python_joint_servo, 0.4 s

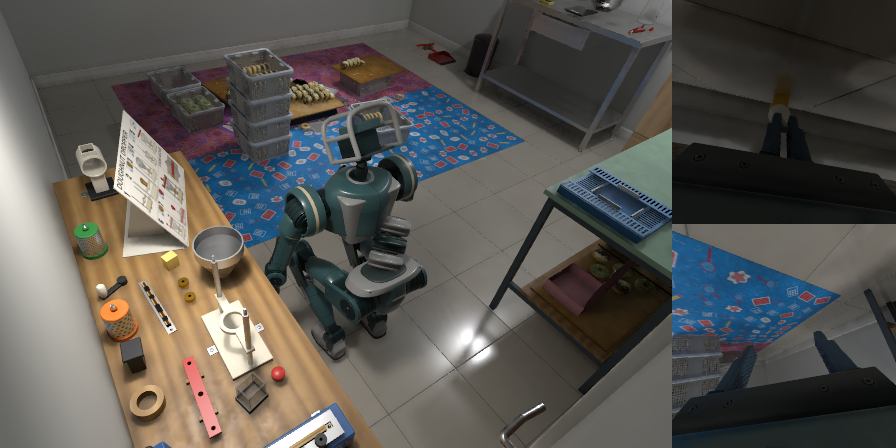R joints 23 38 -46 81 -117 29 155, 541 -187 339, 57 48 -66, -65 76 0, 80. L joints 6 20 -120 22 -154 57 6, 56 525 90, 0 86 -52, -100 -1 -1, 9. Torso joints 17. Base. Camera -900 813 1790, 58 -45 -68, -55 -83 8
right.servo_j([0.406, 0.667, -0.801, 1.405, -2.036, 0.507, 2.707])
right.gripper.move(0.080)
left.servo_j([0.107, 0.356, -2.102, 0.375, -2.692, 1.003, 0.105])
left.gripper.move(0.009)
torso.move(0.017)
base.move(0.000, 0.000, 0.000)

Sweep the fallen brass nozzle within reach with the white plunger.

left.servo_j([0.107, 0.356, -2.102, 0.376, -2.692, 1.004, 0.105])
left.gripper.move(0.000)
base.move(0.000, -0.009, 0.000)
